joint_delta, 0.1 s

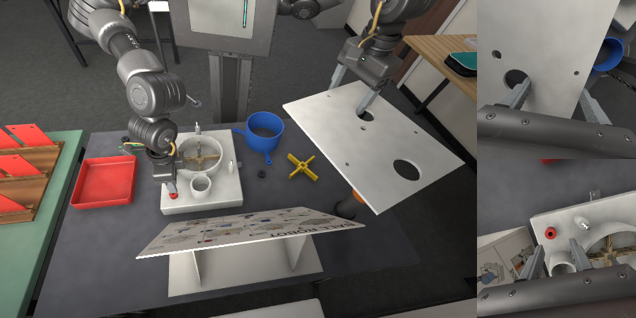R joints 99 -6 -122 55 -67 26 47, 626 -42 119, 0 0 -100, -96 -30 0, 45. L joints 145 46 -131 116 -78 33 -85, 441 371 337, -1 0 -100, -81 -59 1, 82. Torso joints 714. Base. Camera 907 162 667, -58 -5 -81, -15 99 5

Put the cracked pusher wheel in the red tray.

R526526565633475446589501 L504502502507501494506490 B500500500
